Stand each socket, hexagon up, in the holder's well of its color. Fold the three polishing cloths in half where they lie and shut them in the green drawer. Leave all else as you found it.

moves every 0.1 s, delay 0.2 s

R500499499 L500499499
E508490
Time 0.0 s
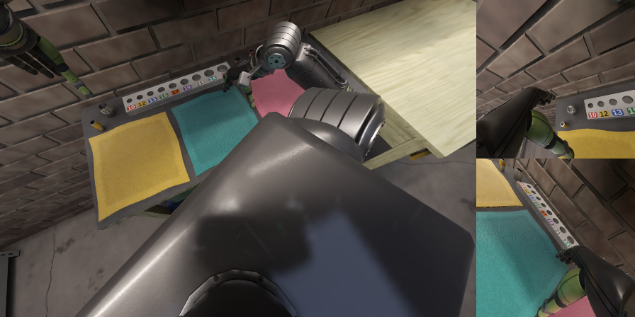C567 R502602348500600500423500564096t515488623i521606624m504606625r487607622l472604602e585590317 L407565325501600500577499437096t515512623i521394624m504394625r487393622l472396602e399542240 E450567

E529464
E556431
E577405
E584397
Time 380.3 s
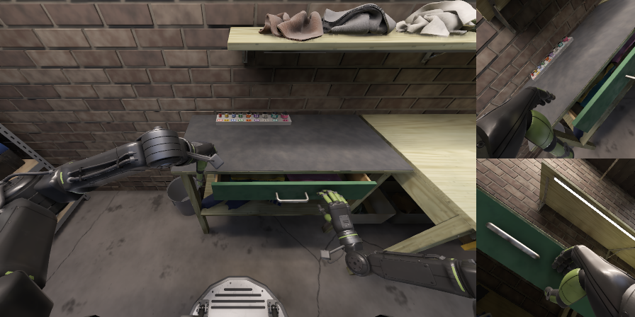C545 R584644333487550586493413549040t515519624i521574625m504574625r487575622l473577609e628580254 L477597333502600508472509404096t515512623i521395624m504394625r487393621l472397603e396572289 E500545

R501499510
R501499508
Rm499509502
hold
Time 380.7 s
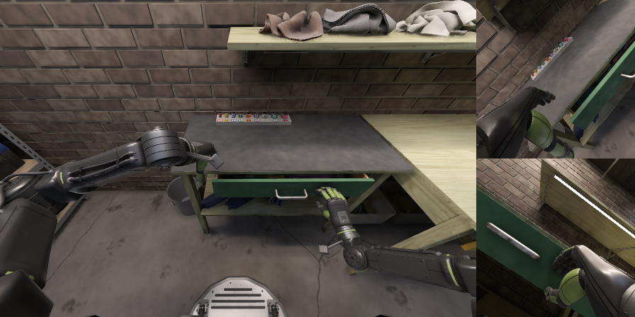C545 R584644336487550586493413549040t515519624i521574625m504574625r487575621l473577609e627581255 L477597333502600508472509404096t515512623i521395624m504394625r487393621l472397603e396572289 E500545

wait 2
R501499505
R501500508
R501499510
R501499510m499509503
R501499510
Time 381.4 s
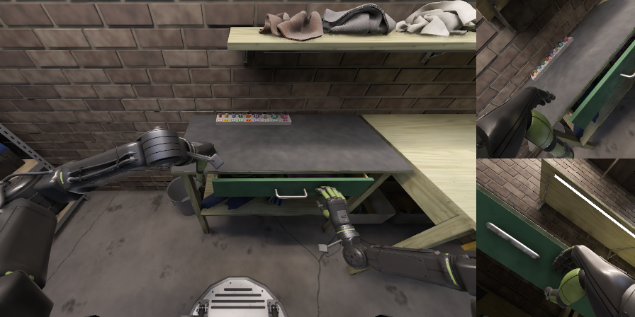C545 R584644337487550586493413549040t515519624i521574625m504574625r487575621l473577609e627581256 L477597333502600508472509404096t515512623i521395624m504394625r487393621l472397603e396572289 E500545

R501499510
R501499510m499509502e498499507
R501499510
R501499510
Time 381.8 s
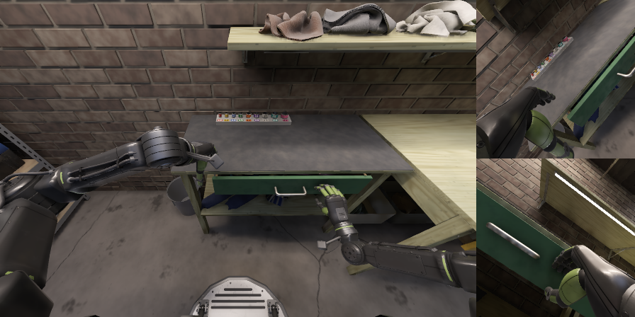C545 R584644339487550586493413549040t515519624i521574625m504575626r487575621l473577609e627582256 L477597333502600508472509404096t515512623i521395624m504394625r487393621l472397603e396572289 E500545

R501499510
R501499511
R501499511m499508501
R501499510
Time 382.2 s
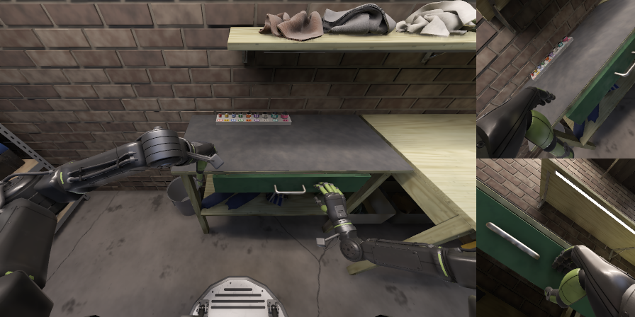C545 R584644342488550586493413549040t515519624i521574625m504575626r487575621l473577609e626582258 L477597333502600508472509404096t515512623i521395624m504394625r487393621l472397603e396572289 E500545

R501499509
R501499510
R501499510
R501499510
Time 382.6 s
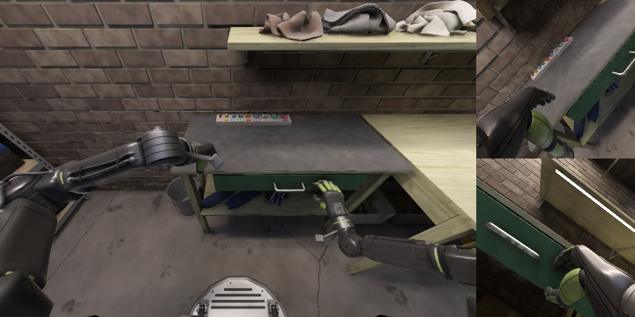C545 R584644344488550586493413549040t515519624i521574625m504575625r487575621l473577609e625582259 L477597333502600508472509404096t515512623i521395624m504394625r487393621l472397603e396572289 E500545

R501499510
R501499510
R501499510
R501499510m498508502
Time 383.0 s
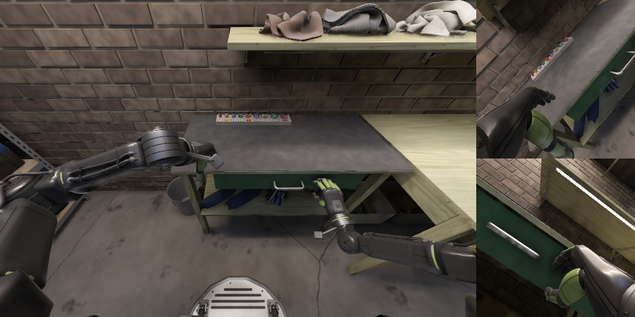C545 R583644347487550586493413549040t515519624i521574625m504575625r487575621l473577609e625583260 L477597333502600508472509404096t515512623i521395624m504394625r487393621l472397603e396572289 E500545

R501499510m498508503
R501500511
R502500510m498510504r501501501
R501501501499500500500m498511504
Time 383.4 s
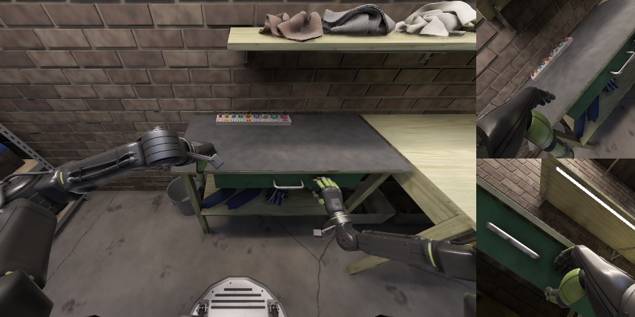C545 R583644349488549586493413549039t515519624i521574625m504573624r487574621l473577609e624583262 L477597333502600508472509404096t515512623i521395624m504394625r487393621l472397603e396572290 E500545

Ri500502501m498512504
hold
Rm499510502
hold
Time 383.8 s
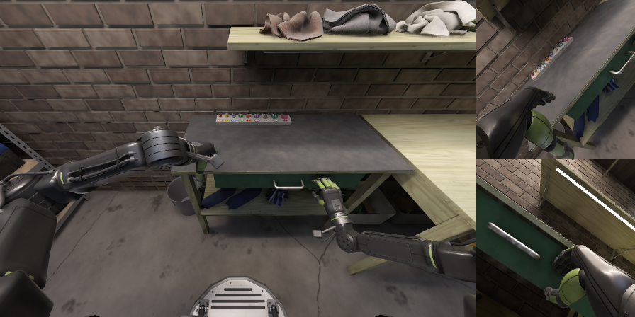C545 R583644347488549586493413549040t515519624i521575626m503574626r488575622l473577609e624583261 L477597333502600508472509404096t515512623i521395624m504394625r487393621l472397603e396572289 E500545

hold
Rm500510502
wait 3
Rm499509502
hold
hold
R501499499m499509501
R501499494
R500498490499501501500
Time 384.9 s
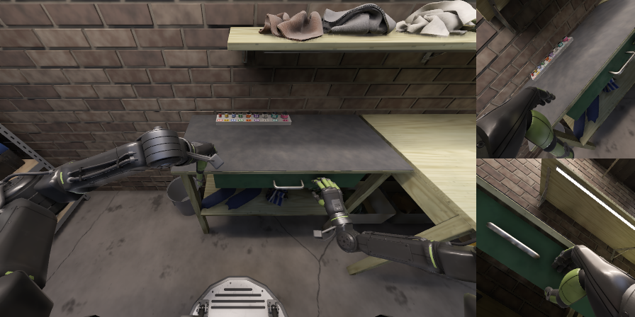C545 R583644348488549586493413549041t515519624i521575626m504575626r488575622l473577609e624583261 L477597333502600508472509404096t515512623i521395624m504394625r487393621l472397603e396572289 E500545

R499498486t500493500i500506499m500507499r500506500l500507500
R499498484499500500500t500481500i500518499m501512498r500518500l500514499
R499497483t500473500i500529499m501520499r500524501l500522495
R498495482t501477499i500524499m501519499r500520500l500518494
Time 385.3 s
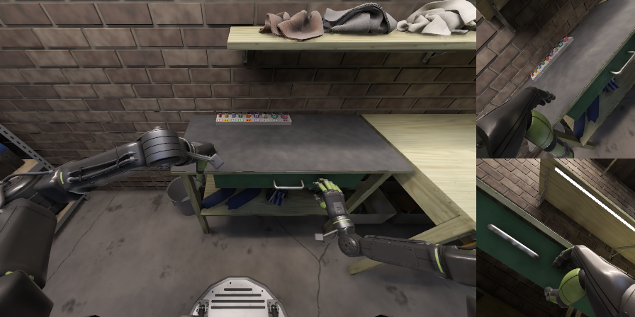C545 R584644343488550586494413550047t515518624i521576626m503584627r488576622l473578609e626582258 L477597333502600508472508404096t515512623i521395624m504394625r487393621l472397603e396572288 E500545

R498494481499500500500t500485498r500512499
R498494482i500503499m500504500r500508499l499506497
R499494481m500501500
R499493480t500499500
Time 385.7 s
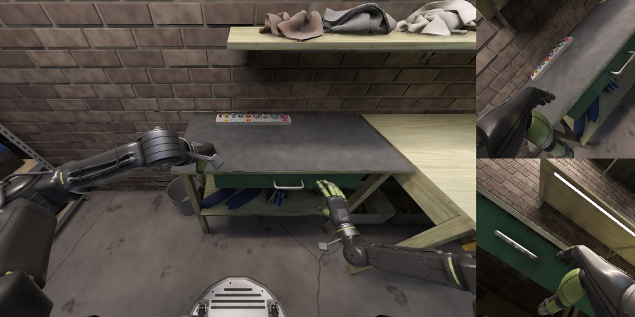C545 R583642336488551585494414551096t515491624i521605624m504606625r488601622l473601604e628580254 L477597333502600508472508404096t515512623i521395624m504394625r487393621l472397603e396572289 E500545

R499493480499500499500
R498494481
R499494482
R499494483
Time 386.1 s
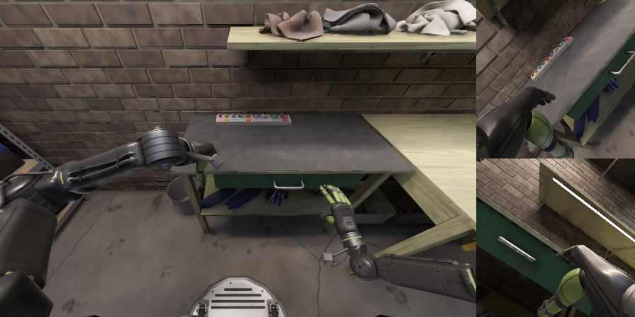C545 R583640326489553584493415552096t515488623i521604625m504607625r488606622l472604602e631576249 L477597333502600508472508404096t515512623i521395624m504394625r487393621l472397603e396572289 E500545

R499495484499500500500
R499495486
R499495487
R498495487
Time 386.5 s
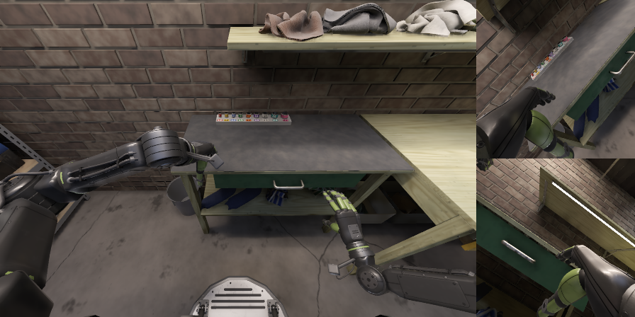C545 R583638320489553584493415553096t515488623i521604625m504607625r488606622l472604602e632574246 L477597333502600508472508404096t515512623i521395624m504394625r487393621l472397603e396572289 E500545

R498496488
R499497493
hold
hold
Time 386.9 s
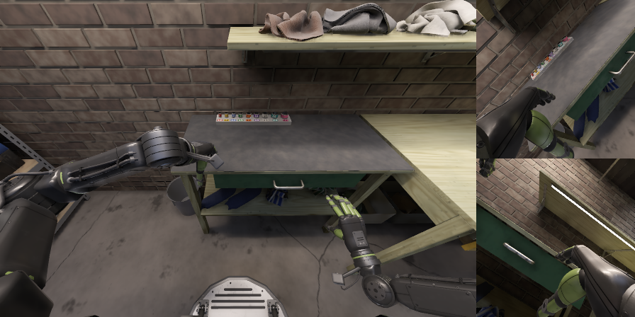C545 R583636314489553584493415553096t515488623i521604625m504607625r488606622l472604602e633572244 L477597333502600508472509404096t515512623i521395624m504394625r487393621l472397603e396572289 E500545

hold
hold
hold
hold
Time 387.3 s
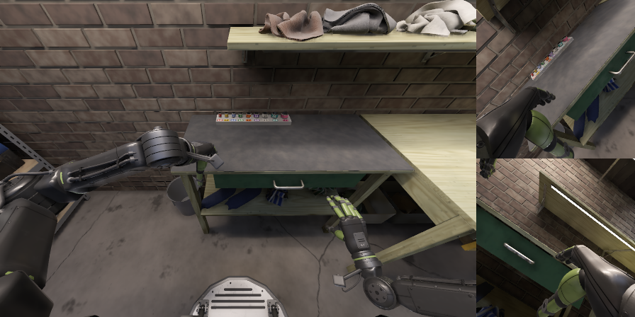C545 R583636314489553584493415553096t515488623i521604625m504607625r488606622l472604602e633572244 L477597333502600508472509404096t515512623i521395624m504394625r487393621l472397603e396572289 E500545

hold
hold
hold
hold
